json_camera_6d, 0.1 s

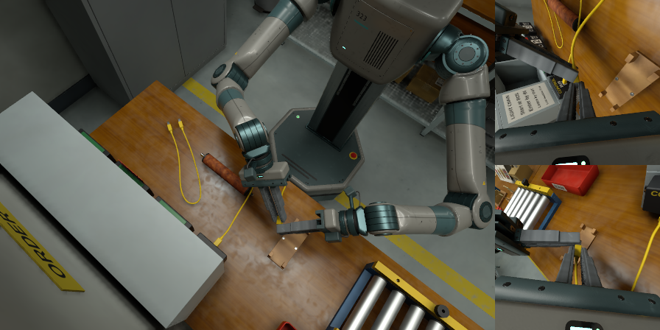R 89 147 873, 31 85 42, -86 6 51, 14. L 98 181 862, -87 20 46, 50 37 78, 7. Base. Camera 965, 6 -40 -91
{"right": {"position": [0.089, 0.147, 0.873], "rotation": [-0.407, 0.518, -0.752, -0.858, 0.065, 0.509], "gripper": 0.014}, "left": {"position": [0.098, 0.181, 0.862], "rotation": [0.015, -0.908, 0.418, 0.498, 0.370, 0.784], "gripper": 0.007}, "base": [0.000, 0.000, 0.000]}

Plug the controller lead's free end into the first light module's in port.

{"right": {"position": [0.089, 0.147, 0.873], "rotation": [-0.409, 0.520, -0.750, -0.857, 0.065, 0.511], "gripper": 0.000}, "left": {"position": [0.097, 0.181, 0.862], "rotation": [0.015, -0.909, 0.417, 0.498, 0.369, 0.785], "gripper": 0.022}, "base": [0.000, 0.000, 0.000]}
